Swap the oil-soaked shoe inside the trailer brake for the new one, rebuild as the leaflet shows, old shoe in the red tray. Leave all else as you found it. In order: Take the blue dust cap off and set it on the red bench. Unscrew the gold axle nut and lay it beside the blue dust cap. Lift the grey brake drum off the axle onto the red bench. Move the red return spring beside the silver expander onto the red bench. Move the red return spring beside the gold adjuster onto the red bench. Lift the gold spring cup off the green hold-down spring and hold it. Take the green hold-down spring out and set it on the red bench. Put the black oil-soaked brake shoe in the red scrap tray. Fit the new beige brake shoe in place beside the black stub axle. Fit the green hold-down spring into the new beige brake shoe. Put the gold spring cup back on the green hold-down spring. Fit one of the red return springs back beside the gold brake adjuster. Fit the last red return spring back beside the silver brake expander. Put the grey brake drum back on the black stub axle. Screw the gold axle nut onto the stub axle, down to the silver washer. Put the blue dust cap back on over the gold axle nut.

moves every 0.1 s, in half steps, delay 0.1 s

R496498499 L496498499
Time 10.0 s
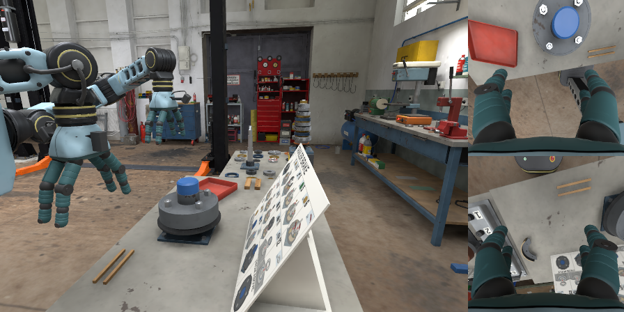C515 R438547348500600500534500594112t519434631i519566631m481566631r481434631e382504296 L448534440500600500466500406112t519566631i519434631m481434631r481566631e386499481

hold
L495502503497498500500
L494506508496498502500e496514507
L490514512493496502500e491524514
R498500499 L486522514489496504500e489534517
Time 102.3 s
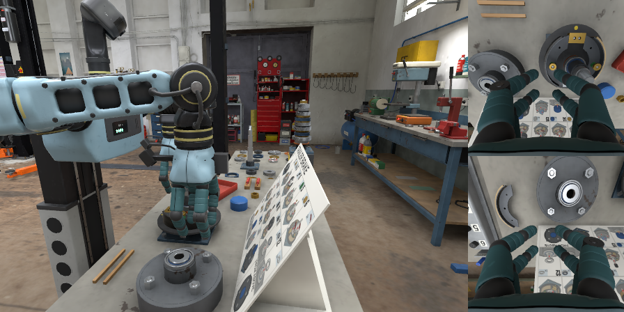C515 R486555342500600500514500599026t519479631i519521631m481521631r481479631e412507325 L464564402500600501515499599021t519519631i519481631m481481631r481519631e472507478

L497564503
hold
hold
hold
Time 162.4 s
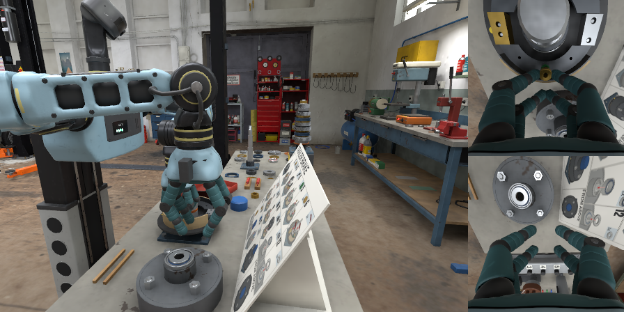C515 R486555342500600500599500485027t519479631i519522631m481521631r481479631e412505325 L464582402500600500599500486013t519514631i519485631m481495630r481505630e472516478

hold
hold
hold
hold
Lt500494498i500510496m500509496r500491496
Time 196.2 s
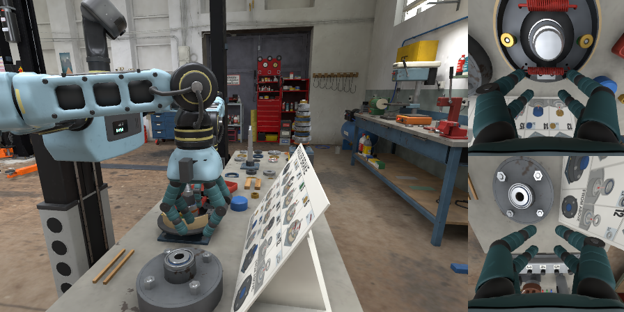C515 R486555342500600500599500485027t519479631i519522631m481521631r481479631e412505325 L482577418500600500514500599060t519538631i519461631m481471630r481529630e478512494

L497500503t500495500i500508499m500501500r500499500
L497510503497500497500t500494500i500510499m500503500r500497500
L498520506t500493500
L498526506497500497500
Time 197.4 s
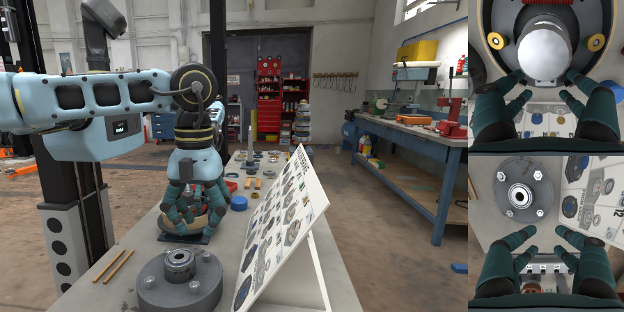C515 R486555342500600500599500485027t519479631i519522631m481521631r481479631e412505325 L482584419501600499514501599061t519538631i519461631m481470630r481530630e478516495

Lr500497500
hold
Lt500496500i500507500m500498500r500502500
Lt500501500i500502500m500491500r500509500
Lt500504501i500498501m500487501r500513501
Lt500504500i500497500
Lt500504500r500508500
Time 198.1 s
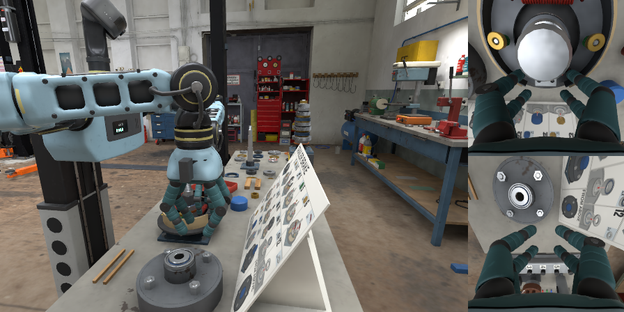C515 R486555342500600500599500485027t519479631i519522631m481521631r481479631e412505325 L482584419501600499514501599061t519539631i519461631m481466631r481534631e478516495

Lt500503500r500504500
hold
R495500506t500494500i500505500m500506500r500494500 L497496503
R482508522t500483500i500517500m500518500r500482500 L499472507
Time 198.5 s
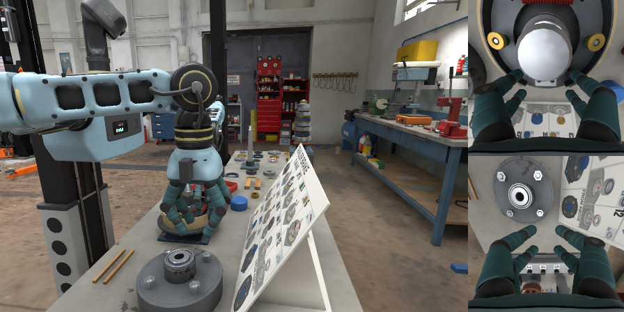C515 R486555342500600500599500485027t519479631i519522631m481521631r481479631e412505325 L482584419501600499514501599068t519543631i519458631m481459631r481542631e478516495

R467520540t500479500i500521500m500521500r500479500 L500444516
R448540563 L507420542t500499500
R434556580500498500500m500510500 L513408575e508452572
R433576582 L522412606e506454600
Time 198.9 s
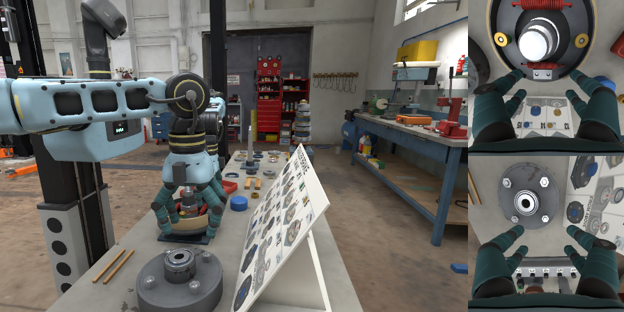C515 R482559348500600500599500485066t519458632i519540631m481540631r481460631e409506324 L483576422501600498514501599068t519543631i519458631m481459631r481542631e478513498

R440586573r500498500 L525422627e499458615
R459580549 L529436638502500501500e489468623
R476566527 L530446643e479476630
R488540511 L532456648e469484630
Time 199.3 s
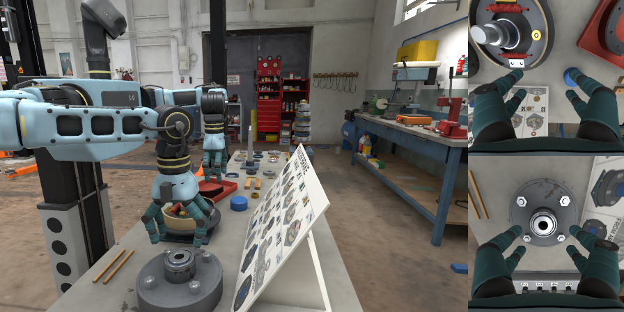C515 R473571358500600500599500486069t519457631i519543631m481543631r481458631e406509323 L487564440501600498514502599068t519542631i519458631m481459631r481542631e479506515

R493522505 L530460649503500503500e459488629
L531466652e450492624
L529470648
L526476632
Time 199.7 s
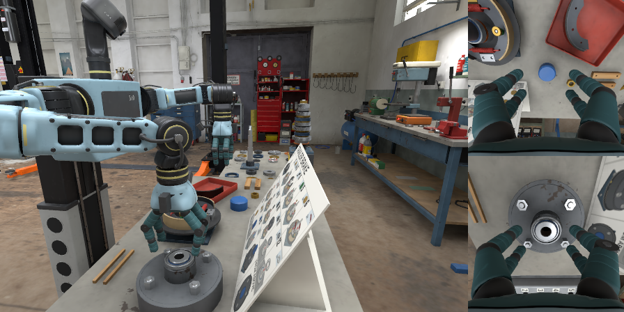C515 R472575359500600500599500486069t519457631i519543631m481543631r481457631e405510323 L492558463501600498514502599068t519542631i519458631m481459631r481542631e473504535

R499498502 L521482610
L513488573
hold
hold
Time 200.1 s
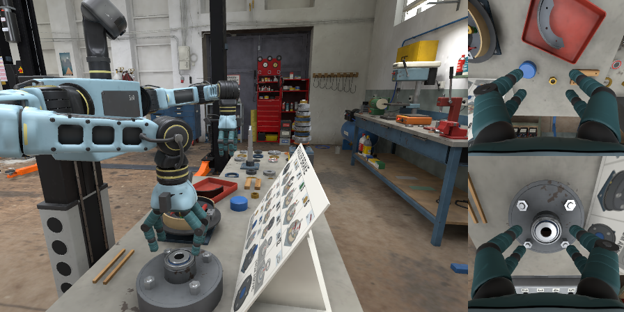C515 R472575359500600500599500486069t519457631i519543631m481543631r481457631e405510323 L496555479500600499514501599068t519542631i519458631m481459631r481542631e465504549

hold
hold
hold
L499500502502528501500
L499500502500558500500
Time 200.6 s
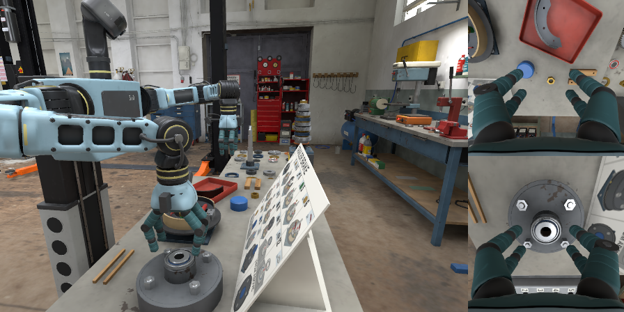C515 R472575359500600500599500486069t519457631i519543631m481543631r481457631e405510323 L496555480500600499514501599068t519542631i519458631m481459631r481542631e464504550

L499500502500582500500
L499500502500592500500e501500498
L497498503501596498500
L497498500500592500500
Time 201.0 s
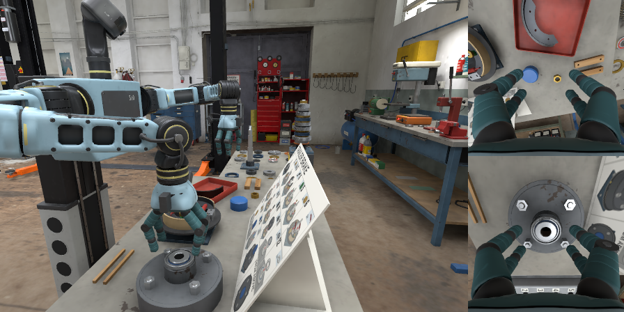C515 R472575359500600500599500486069t519457631i519543631m481543631r481457631e405510323 L496555480500600500547501588068t519542631i519458631m481459631r481542631e465505550

L497498500500568500500
L497500500500540500500
hold
hold
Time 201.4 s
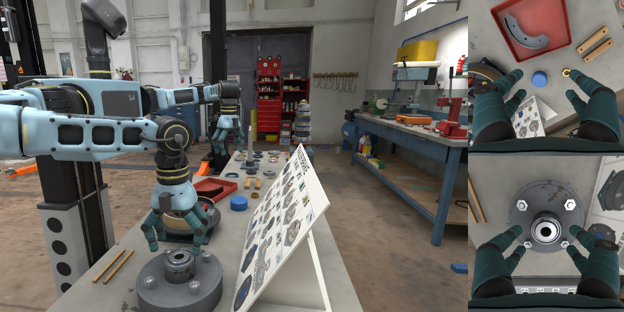C515 R472575359500600500599500486069t519457631i519543631m481543631r481457631e405510323 L496555480500600500578500562068t519542631i519458631m481459631r481542631e465505550

hold
hold
hold
R499518502
R499538502
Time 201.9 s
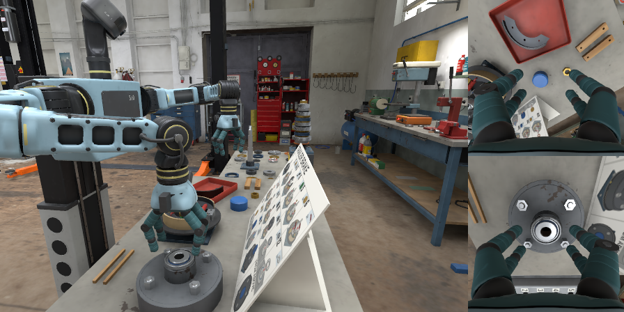C515 R472575359500600500599500486069t519457631i519543631m481543631r481457631e405510323 L496555480500600500580500560068t519542631i519458631m481459631r481542631e465505550

R497556503
R497562503t500504500i500494500m500496500r500505500
R497552503
R499538502m500496500
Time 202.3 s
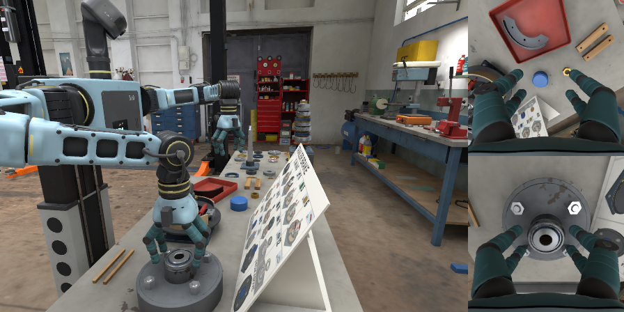C515 R473583359500600500599500486066t519458631i519541631m481542631r481459631e407511323 L496555480500600500580500560068t519542631i519458631m481459631r481542631e465505550

R497522500t500504500i500495500m500495500r500505500
Rt500504500i500495500m500495500r500505500
Rt500505500i500495500m500495500r500505500
Rt500505500i500499500m500495500r500505500
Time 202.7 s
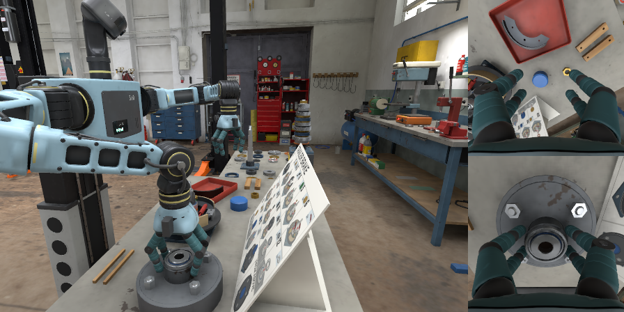C515 R473587359500600500599500486056t519463631i519536631m481537631r481464631e407512324 L496555480500600500580500560068t519542631i519458631m481459631r481542631e465505550

Rt500505500m500495500r500500499
R499500502t500501500i500498500m500498500r500502500
Rt500514497i500477495m500478495r500522495
R499500502t500527492i500458485m500459485r500541485
Rt500536486i500448474m500448474r500551474
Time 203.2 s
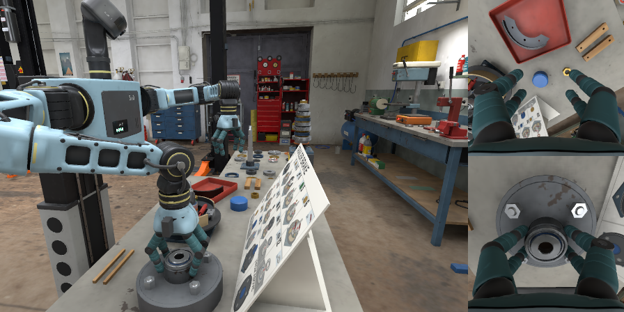C515 R473587359500600500599500486050t519467631i519534631m481534631r481467631e407512324 L496555480500600500580500560068t519542631i519458631m481459631r481542631e465505550

Rt499534486i500450474m500450474
R499488502 Lt500488500i500512500m500511500r500488500
R499470502
R498438506i500450474m500450474 Lt500488500i500512500m500511500r500488500
R497400513 L497498503t500488500i500512500m500512500r500488500
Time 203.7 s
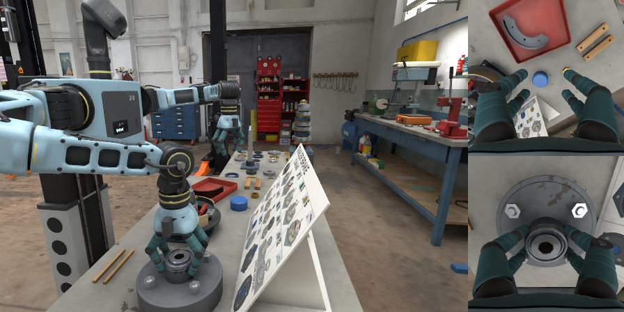C515 R472587359500600500599500486048t519469630i519533631m481533631r481468631e407513324 L496555479500600500580500560049t519532631i519467631m481467632r481533631e465505550

R496364530 Lt500498500i500502500m500503500r500498500
R492346553e512464505 Lt500495498i500508498m500508498r500492498
R489348574e528458507 Lt500495500i500505500m500506500r500494500
R490358590e542456511 Lt500495500m500506500r500495500
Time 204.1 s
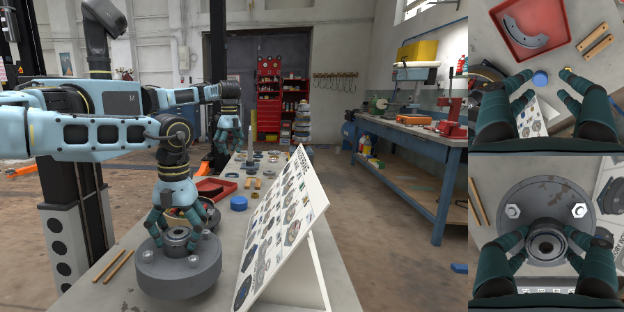C515 R472572363500600500599501485048t519469630i519533631m481533631r481468631e406510323 L496555479500600500580500560035t519526631i519474631m481474631r481526631e464505550

R490372600e557458519 Li500503501r500497501e504496495
R488386612 Lt500497499i500505499m500506499r500495499
R485398622 Lt500499500i500501500m500501500r500499500
R482378633
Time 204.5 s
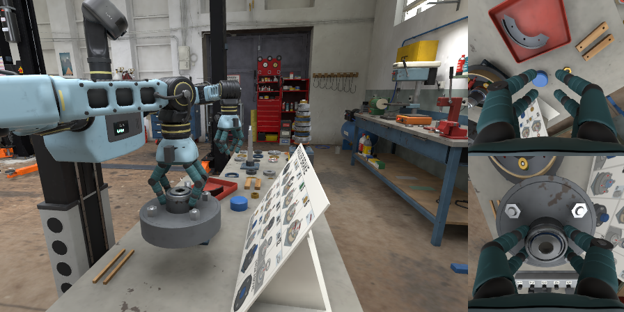C515 R471556377499600500599501485048t519469630i519533631m481533631r481468631e413504325 L496555479500600500580500560025t519521631i519479631m481480631r481520631e464504550

R481392640 Lm500498500
R481408643e599446566
R482438645e598454573
R482456645e595458580
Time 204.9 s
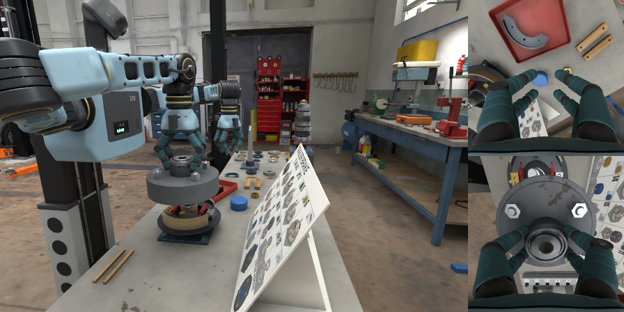C515 R469543398500600499599500486048t519469630i519533631m481533631r481468631e427497332 L496555480500600500580500560026t519521631i519479631m481479631r481521631e464504550

R485476632e586468584
R485506607e568484571
R489536574e547502549
R490562541e531520528
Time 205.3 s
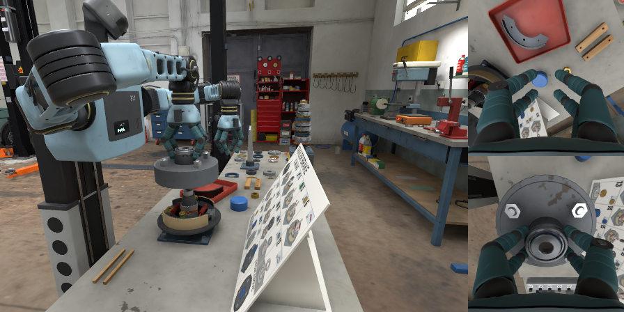C515 R467544418499600499599500486048t519469630i519533631m481533631r481468631e441492345 L496555480500600500580500560026t519521631i519479631m481479631r481521631e465504550

R494572516e518526512
R496572505e512530505
R497556500e506522499
R496528502e503512500
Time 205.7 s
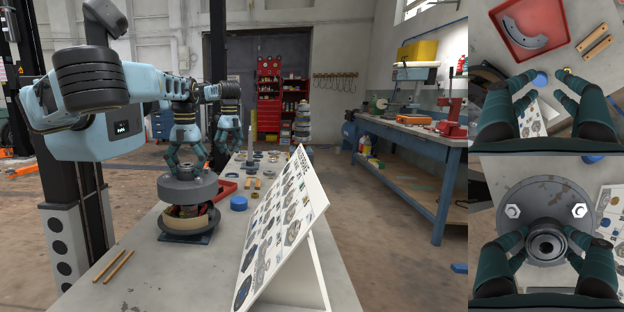C515 R467558421499600500599501486048t519469630i519533631m481533631r481468631e445497348 L496555480500600500580500560026t519521631i519479631m481479631r481521631e465504550

Re502504501
Re498494499
hold
R496478499
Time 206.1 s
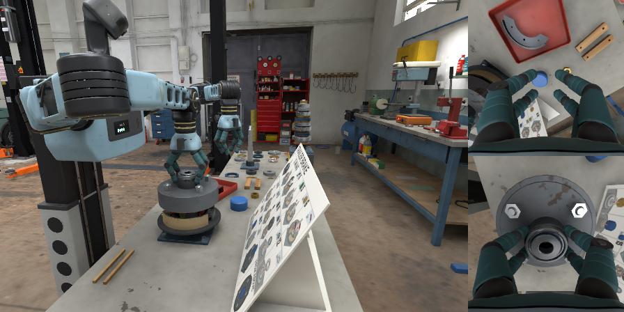C515 R467562421500600500599500486048t519469630i519533631m481533631r481468631e446499348 L496555480500600500580500560026t519521631i519479631m481479631r481521631e464504550

hold
hold
hold
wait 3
L492496501
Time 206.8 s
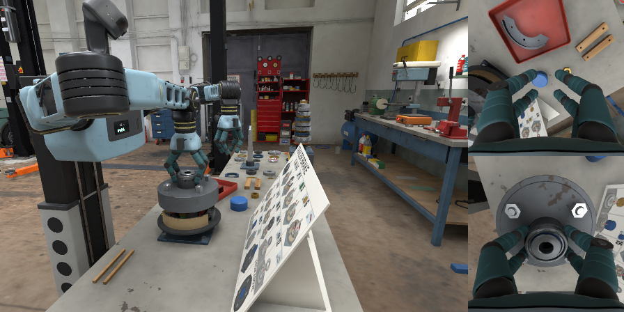C515 R467562421500600500599500486048t519469630i519533631m481533631r481468631e446499348 L496555480500600500580500560026t519521631i519479631m481479631r481521631e465504550

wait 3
L494498501
hold
hold
R494486501
R494492501
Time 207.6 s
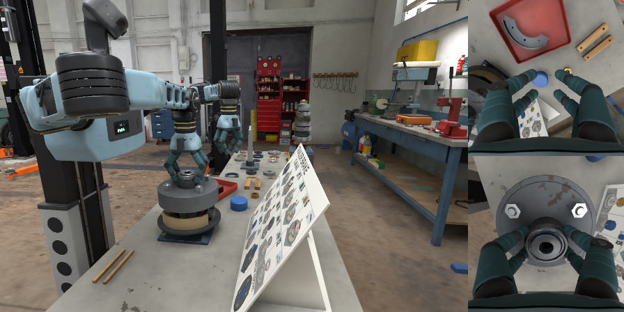C515 R467562421500600500599500486048t519469630i519533631m481533631r481468631e446499348 L496555480500600500580500560026t519521631i519479631m481479631r481521631e464504550

R494502501
R494508501
R494512501
R494516501
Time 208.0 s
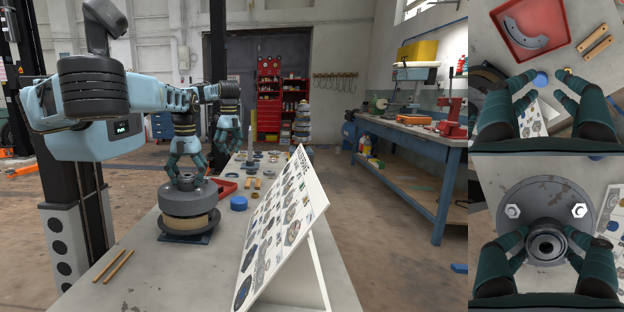C515 R467564421500600500599500486048t519469630i519533631m481533631r481468631e446500348 L496555480500600500580500560026t519521631i519479631m481479631r481521631e464504550

R494514501
R496514502
R496514502e503502505
R496514502
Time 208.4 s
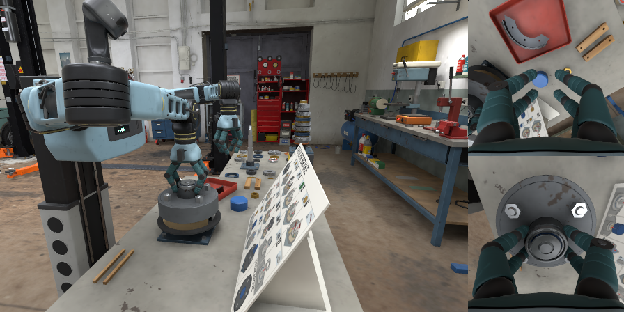C515 R466570421500600500599500486048t519469630i519533631m481533631r481468631e447503348 L496555480500600500580500560026t519521631i519479631m481479631r481521631e464504550

R497504500
hold
hold
hold
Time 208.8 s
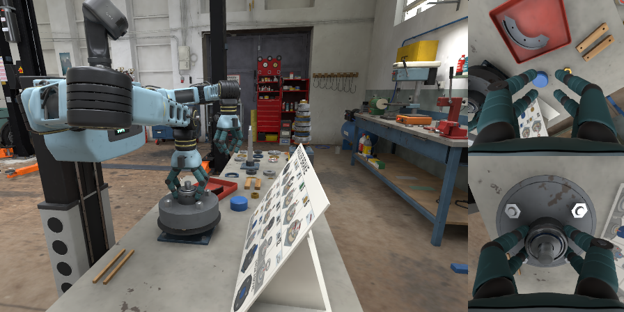C515 R466574421500600500599500486048t519469630i519533631m481533631r481468631e447504348 L496555480500600500580500560026t519521631i519479631m481479631r481521631e464504550

hold
R494500501t500518496i500472492m500472492r500528492
Rt500501500i500501500m500501500r500501500
Rt500498500i500502500m500502500r500498500
Rt500496500i500504500m500504500r500496500
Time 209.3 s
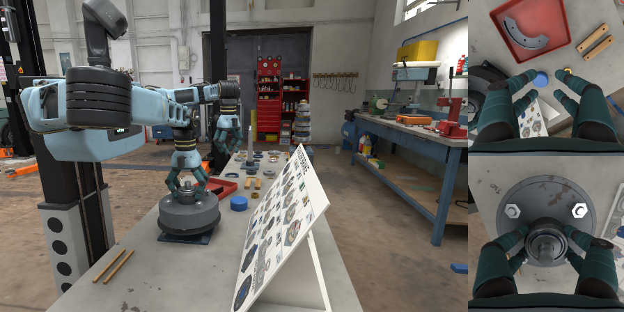C515 R466574421500600500599500486049t520468631i519534631m481534631r481467631e447504348 L496555480500600500580500560026t519521631i519479631m481479631r481521631e465504550

Rt499490500i500507500m500507500r500491500
R498500499t499490500i500508500m500508500r500490500
Rt499493500i500506500r500493500
Rt500498500i500502500m500502500r500497500
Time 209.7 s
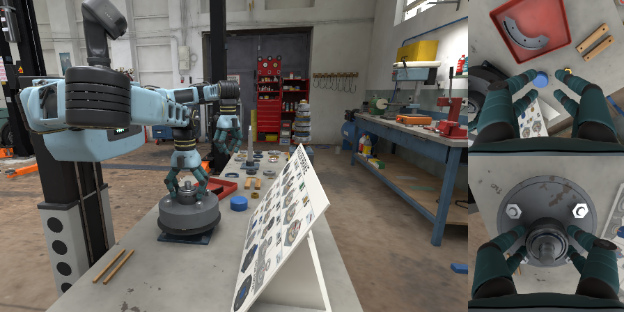C515 R466574421500600500599500486064t519460631i519540631m481541631r481461631e447504348 L495555480500600500580500560026t519521631i519479631m481479631r481521631e465504550

R497486500m500499500 L508504499500484500500
R497462500i500499500 L527518502500454500500
R497434487 L547534502500420500500
R497412466 L563550505500392500500
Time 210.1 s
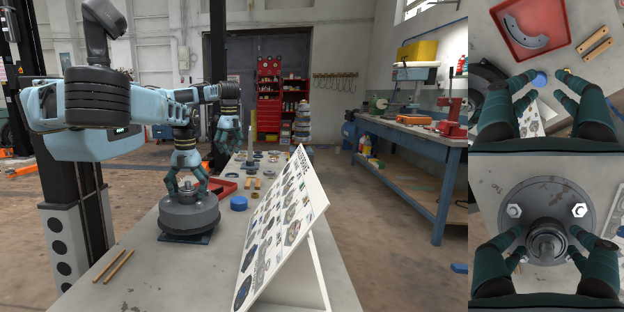C515 R466573421500600500599500486069t519458631i519543631m481543631r481458631e447503348 L497556480500600500575500566026t519521631i519479631m481479631r481521631e465505549

R495410437 L571562504501378498500e520518472
R492422406e422476431 L576574505501370498500e521522471
R491442381 L576586505501370498500e521528468
R488460366 L573602506500374497500e523540462
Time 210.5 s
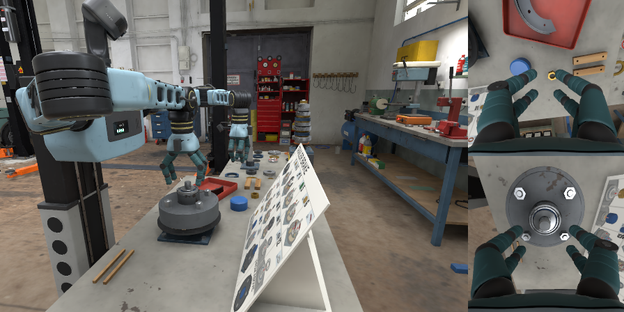C515 R466560414500600500599500486068t519458631i519542631m481542631r481458631e440499341 L507565481499600500525500597026t519521631i519479631m481479631r481521631e468508546

R489474359 L563614505500388497500e522548461
R489482356 L550622505500410497500e518552463
R489488356 L533612504500438497500e513548469
R487494355 L517590504e508540478
